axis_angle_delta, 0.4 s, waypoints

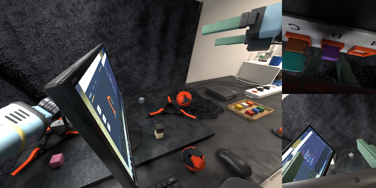R 429 -408 1183, 96 21 -17, 16 -95 -26, 110. L 839 40 818, 77 -14 -62, 20 98 2, 32. Base. Head -31 29. Camera 236 -46 1187, 75 -45 -48, -51 -86 0

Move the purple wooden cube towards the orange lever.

right position: 0.0 0.0 0.0
left position: -0.1 0.1 0.9; rotation: 0.57 -0.38 0.73 0.4; gripper: 2.1
base: 0.0 0.0 0.0
